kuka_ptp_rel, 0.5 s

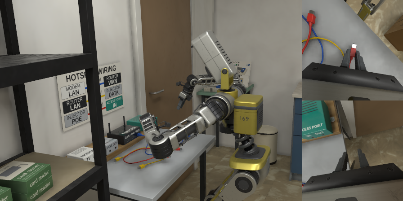R joints 110 73 -102 122 -102 75 51, 448 -300 950, 45 0 -89, 0 -100 0, 31. L joints 51 63 -56 121 -81 99 -93, 296 224 842, -33 -21 -92, -52 85 0, 15. Torso joints 333. Base. Camera -400 1509 1476, 49 -84 -23, -87 -50 -5

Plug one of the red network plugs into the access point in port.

L: PTP_REL {A1 4.79, A2 -2.77, A3 3.31, A4 0.28, A5 3.95, A6 -1.69, A7 22.08}
L: GRIP(0.0)
